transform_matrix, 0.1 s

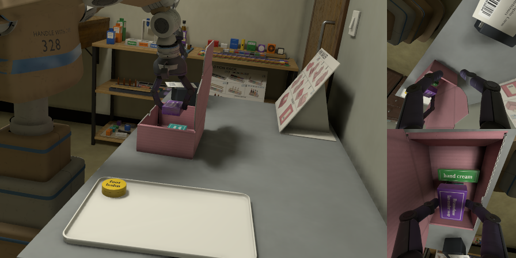R 445 -4 891, 13 17 -98, -99 2 -13, 47, tips 0 -31 146, 0 33 147. L 383 259 950, 17 -31 -94, 72 69 -9, 33, tips 0 25 146, 0 -25 147. Base. Camera 641 -1088 1212, -11 94 -33, 98 15 10
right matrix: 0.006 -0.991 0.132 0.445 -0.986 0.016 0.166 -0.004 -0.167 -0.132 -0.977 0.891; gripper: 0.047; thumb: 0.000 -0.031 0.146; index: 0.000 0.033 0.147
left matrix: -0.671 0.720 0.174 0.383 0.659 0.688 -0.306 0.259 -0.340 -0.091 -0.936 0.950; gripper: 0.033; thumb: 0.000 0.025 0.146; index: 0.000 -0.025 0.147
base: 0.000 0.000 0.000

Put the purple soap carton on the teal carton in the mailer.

right matrix: 0.006 -0.990 0.140 0.452 -0.985 0.018 0.172 0.029 -0.173 -0.139 -0.975 0.886; gripper: 0.032; thumb: 0.000 -0.021 0.144; index: 0.000 0.016 0.143
left matrix: -0.671 0.721 0.173 0.384 0.658 0.687 -0.307 0.259 -0.341 -0.092 -0.936 0.950; gripper: 0.034; thumb: 0.000 0.026 0.146; index: 0.000 -0.025 0.146
